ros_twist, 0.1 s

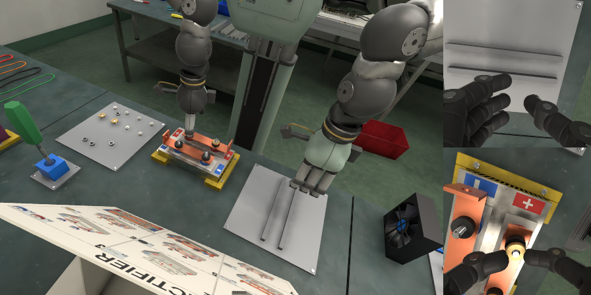R 480 -45 77, 0 0 -100, -90 -43 0, 13, tips 0 -17 129, 23 86 141, 0 14 131, -23 87 141. L 525 282 119, 0 -1 -100, -100 -5 0, 13, tips 0 16 145, 23 -15 146, 0 -15 147, -23 -15 147. Base. Camera 903 200 517, -66 -23 -72, -44 89 12

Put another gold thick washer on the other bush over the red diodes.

right_twist: {linear: {x: 0.001, y: -0.001, z: -0.021}, angular: {x: 0.00, y: 0.00, z: 0.00}}
right_gripper: {position: 0.000}
right_thumb: {thumb_x: 0.000, thumb_y: 0.000, thumb_z: 0.000}
right_index: {index_x: 0.000, index_y: 0.000, index_z: 0.000}
right_middle: {middle_x: 0.000, middle_y: 0.000, middle_z: 0.000}
right_ring: {ring_x: 0.000, ring_y: 0.000, ring_z: 0.000}
left_twist: {linear: {x: 0.000, y: 0.000, z: 0.000}, angular: {x: 0.00, y: 0.00, z: 0.00}}
left_gripper: {position: 0.014}
left_thumb: {thumb_x: 0.000, thumb_y: 0.000, thumb_z: 0.000}
left_index: {index_x: 0.000, index_y: 0.000, index_z: 0.000}
left_middle: {middle_x: 0.000, middle_y: 0.000, middle_z: 0.000}
left_ring: {ring_x: 0.000, ring_y: 0.000, ring_z: 0.000}
cmd_vel: {linear: {x: 0.000, y: 0.000}, angular: {z: 0.00}}
